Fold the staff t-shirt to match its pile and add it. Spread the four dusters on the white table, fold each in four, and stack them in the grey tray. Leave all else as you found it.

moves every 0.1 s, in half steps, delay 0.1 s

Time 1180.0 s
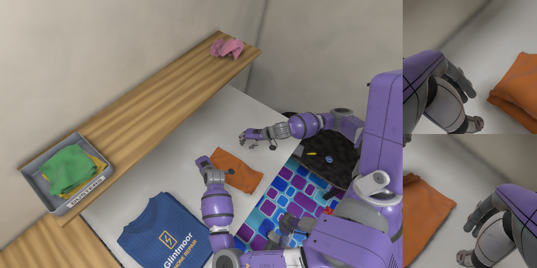C556 R559739392490599498413492549028t515525624i521568625m504568625r488569622e659693399 L505740360503599512543509410029t515475625i521431626m505431625r488431621e522696257

hold
R502508479501494501500e500498500
R503514453503486503500
R503522428504476504500
R504530414504470504500
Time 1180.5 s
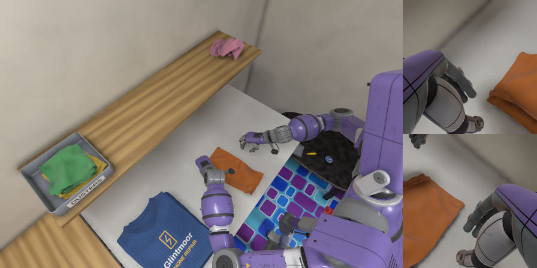C556 R559741386488599499410490543028t515525624i521568625m504568625r488569622e659693399 L505740360503599512543509410029t515475625i521431626m505431625r488431621e522696258

R501532411506468503500
R499532415506470503500
R496530421504476504500
R495530428504484504500
R492530433504486504500
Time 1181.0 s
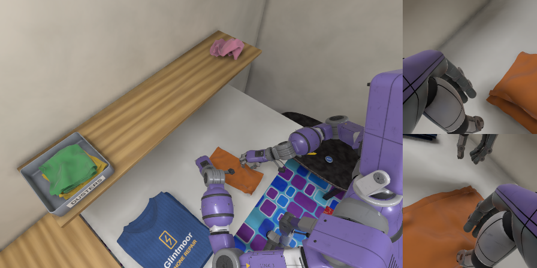C556 R558749364485599500403485519028t515525624i521568625m504568625r488569622e658701394 L505740360503599512543509410029t515475625i521431626m505431625r488431621e522696258

R492528442504488504500
R493526449503490503500e484522480
R497520459501494501500
R499512465501496501500
R502510468
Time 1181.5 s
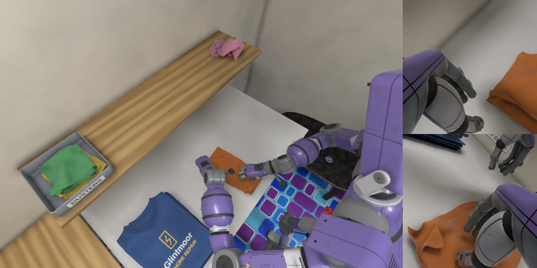C556 R557755351483598502402482510028t515525624i521568625m504568625r488569622e654708388 L505740360503599512543509410029t515475625i521431626m505431625r488431621e522696258

R501504469
R499502467
R498500466
R499500465
R501500466
